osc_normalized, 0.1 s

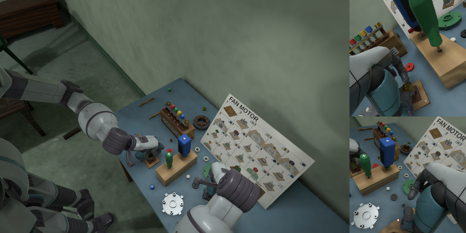R 534 -360 201, -30 7 -95, 77 61 -20, 8, tips 24 38 133, 26 78 136, 9 54 92. L 456 -56 49, 1 0 -100, -100 -7 -1, 11, tips 21 -35 134, 30 -78 135, 9 -56 87. Base. Camera 286 -554 999, 32 53 -79, 84 -55 -2

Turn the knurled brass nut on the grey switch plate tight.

[0.000, 0.000, 0.000, 0.000, 0.000, 0.000, 0.87, 0.000, 0.000, 0.000, 0.000, 0.000, 0.000, 0.000, 0.000, 0.000, 0.000, 0.000, 0.000, 0.000, 0.000, 0.000, 0.88, 0.001, -0.017, 0.000, -0.001, 0.017, 0.000, 0.000, 0.000, 0.000, 0.000, 0.000, 0.000]
